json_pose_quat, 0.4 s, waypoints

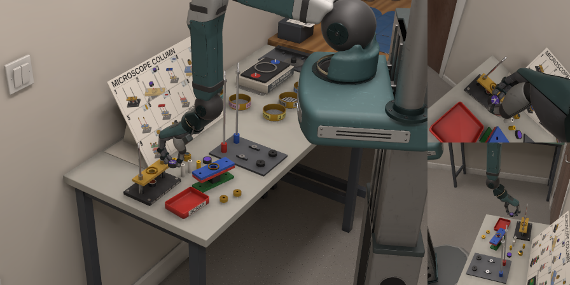R 490 -208 131, 1 0 -100, 89 -47 1, 21, tips 15 28 125, 24 64 125, 6 65 125. Base. Camera 172 1423 1220, 10 -84 -53, -99 -12 0
{"arm": {"position": [0.490, -0.208, 0.131], "rotation": [0.002, 0.856, 0.517, 0.002], "gripper": 0.021, "thumb": [0.015, 0.028, 0.125], "index": [0.024, 0.064, 0.125], "middle": [0.006, 0.065, 0.125]}, "base": [0.000, 0.000, 0.000]}

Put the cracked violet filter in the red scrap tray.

{"arm": {"position": [0.447, -0.176, 0.067], "rotation": [0.002, 0.857, 0.516, -0.002], "gripper": 0.007, "thumb": [0.016, 0.036, 0.123], "index": [0.023, 0.060, 0.124], "middle": [0.006, 0.061, 0.124]}}
